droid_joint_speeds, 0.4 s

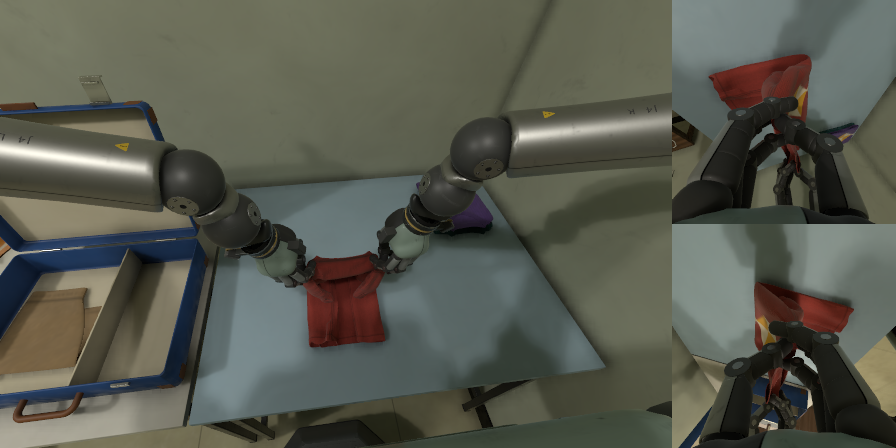R joints 114 48 -119 128 -57 -2 -27, 461 -152 928, 18 23 -96, -95 -22 -23, 0, tips 0 1 141, 23 -7 141, 0 16 150, -23 -5 141. L joints 111 30 -116 126 -48 -9 -12, 460 23 928, 23 -33 -92, 93 -19 30, 0, tips 0 -2 141, 23 6 141, 0 -17 149, -23 6 141. Torso joints 708. Base. Head -7 49. Camera 132 -10 1431, 65 -8 -75, -12 -99 0

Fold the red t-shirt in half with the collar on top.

[-0.11, -0.10, -0.15, 0.31, 0.03, -0.56, -0.04, 1.00, 0.000, 0.000, 0.000, 0.000, 0.000, 0.000, 0.000, 0.000, 0.000, 0.000, 0.000, 0.000, -0.09, -0.15, -0.17, 0.27, 0.03, -0.57, -0.04, 1.00, 0.000, 0.000, 0.000, 0.000, 0.000, 0.000, 0.000, 0.000, 0.000, 0.000, 0.000, 0.000, -0.002, 0.000, 0.000, 0.000, 0.00, 0.00]
